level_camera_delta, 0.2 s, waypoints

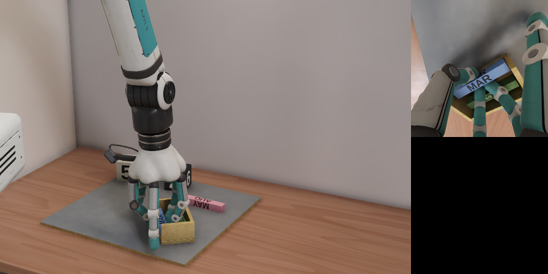R -78 587 1164, 7 100 0, 97 -6 22, 16, tips 0 -17 147, 96 -31 143, 9 13 146, -9 13 147, -89 -29 145. Base. Camera 618, 0 34 94, 100 -1 0

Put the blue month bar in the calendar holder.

R500500500500500500505t500497500i502500499m503503500r497503500l496499498 B500500500
